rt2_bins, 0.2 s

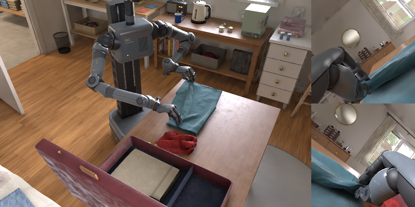R 718 -36 41, 61 34 -71, 62 35 70, 2, tips 16 34 124, 24 51 125, 6 54 127, -13 48 121. L 429 266 46, 63 32 -70, -62 -33 -71, 0, tips 17 -35 124, 24 -51 125, 6 -50 126, -13 -48 121. Base. Camera 1647 -700 1054, -69 38 -62, 49 87 -2

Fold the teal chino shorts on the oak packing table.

0 128 128 128 128 128 128 255 128 126 130 128 130 130 128 130 129 128 130 128 128 128 128 128 128 128 255 127 130 130 128 126 130 128 126 129 128 127 128 128 128 128
